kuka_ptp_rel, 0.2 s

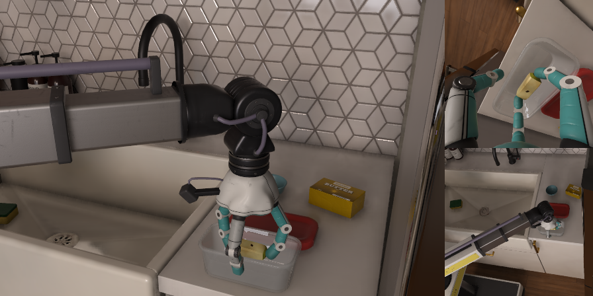R joints -38 118 122 0 -90 -51, 581 424 54, 0 0 -100, 0 100 0, 61, tips 0 -37 146, 35 18 147, -34 18 146. Torso joints 730. Camera 773 -163 495, -34 86 -39, 93 37 0

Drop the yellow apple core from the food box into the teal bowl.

GRIP(46.3)
SET_torso({t1 20.0})
